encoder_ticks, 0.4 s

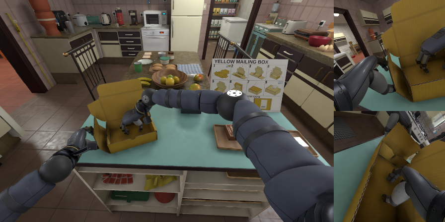R joints 84 21 -98 69 106 -46 -42, 623 -20 19, 11 -5 -99, 19 98 -3, 44, tips 15 17 124, 24 76 125, 6 77 125, -10 40 66, -21 39 60. L joints 39 47 -56 116 3 -56 87, 590 143 54, 46 -34 -82, -89 -19 -42, 52, tips 16 -14 125, 24 -83 125, 6 -80 125, -10 -40 66, -21 -39 60. Torso joints 654. Base. Head -19 40. Camera 126 -29 536, 73 -25 -64, -32 -95 0
3000,2290,937,2830,3251,1521,1575,44,15,17,124,24,76,125,6,77,125,-10,40,66,-21,39,60,2493,2578,1406,3367,2085,1412,3039,52,16,-14,125,24,-83,125,6,-80,125,-10,-40,66,-21,-39,60,654,0,0,2048,1835,2501

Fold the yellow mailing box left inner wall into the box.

2991,2273,922,2810,3243,1515,1572,55,15,17,124,28,98,125,6,77,125,-10,40,66,-21,39,60,2517,2513,1332,3395,1875,1322,2968,49,15,-15,124,24,-79,125,6,-80,126,-10,-40,67,-21,-40,60,652,0,0,2048,1836,2501
